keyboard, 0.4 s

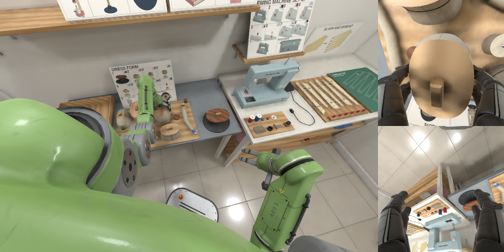R 301 567 170, 15 93 34, -92 0 40, 126, tips 18 -74 147, 18 74 147, -18 74 147, -18 -74 147. L -195 747 584, 16 99 5, -97 17 -20, 107, tips 19 62 147, 18 -61 147, -18 -61 147, -18 62 147. Base. Camera 1595, 0 85 52, 100 0 0

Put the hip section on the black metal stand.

L> d60 r62 s6 i11 q16 j1 x15
